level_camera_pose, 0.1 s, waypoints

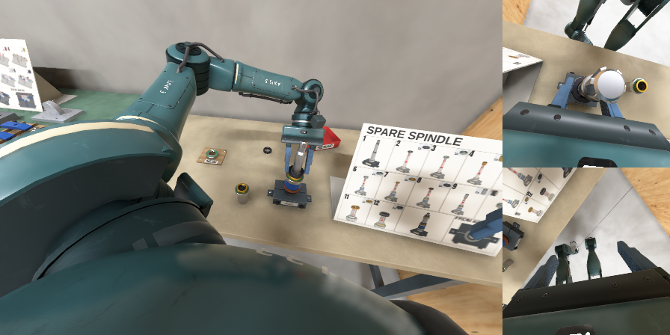R 365 230 57, 0 100 0, 69 0 -72, 110. L 135 360 343, -8 83 -55, -99 0 15, 47. Base. Head 46 46. Camera 505, 0 72 69, 100 0 0
R591557264500600500569500428110 L534590336492583445401500515047 B500500500 E500500

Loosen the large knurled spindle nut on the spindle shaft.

L534590336508583445401500485037 E497498
